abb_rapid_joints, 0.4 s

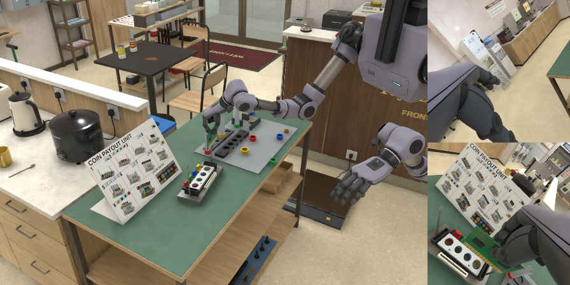R joints 31 4 82 -19 -83 37, 621 -362 281, 2 2 -100, 76 -65 0, 0, tips 15 41 124, 21 55 125, 5 53 126, -12 43 56, -28 41 50. L joints 0 12 138 7 -80 11, 470 294 367, 34 -3 -94, -94 -3 -33, 96, tips 15 12 123, 26 -105 124, 5 -106 125, -16 -106 122, -40 -102 103. Torso joints 669. Base. Camera 1193 923 1116, -35 -77 -53, -90 42 -3
T_ROB_R: MoveAbsJ [30.8,3.8,82.0,-18.5,-82.6,37.2], vmax, fine, tool0;
T_ROB_R: g_MoveTo 0.0;
T_ROB_R: Set_thumb [15.3,41.0,124.3];
T_ROB_R: Set_index [21.1,54.5,124.9];
T_ROB_R: Set_middle [5.0,52.8,125.9];
T_ROB_R: Set_ring [-11.8,42.8,55.8];
T_ROB_R: Set_little [-27.8,40.6,50.5];
T_ROB_L: MoveAbsJ [0.0,11.6,137.6,7.1,-80.5,10.9], vmax, fine, tool0;
T_ROB_L: g_MoveTo 96.0;
T_ROB_L: Set_thumb [15.0,12.0,123.1];
T_ROB_L: Set_index [25.9,-105.4,124.4];
T_ROB_L: Set_middle [5.0,-106.2,125.3];
T_ROB_L: Set_ring [-16.1,-106.3,121.7];
T_ROB_L: Set_little [-39.7,-102.0,103.2];
Set_torso [668.7];
Set_base [0.0,0.0,0.0];

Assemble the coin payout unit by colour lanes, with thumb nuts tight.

T_ROB_R: MoveAbsJ [30.4,-0.2,65.7,-27.1,-67.5,47.0], vmax, fine, tool0;
T_ROB_R: g_MoveTo 0.3;
T_ROB_R: Set_thumb [18.9,71.5,109.5];
T_ROB_R: Set_index [20.1,38.4,117.1];
T_ROB_R: Set_middle [5.0,36.6,116.9];
T_ROB_R: Set_ring [-11.7,42.9,55.8];
T_ROB_R: Set_little [-27.6,40.6,50.4];
Set_base [-0.1,0.0,0.0];
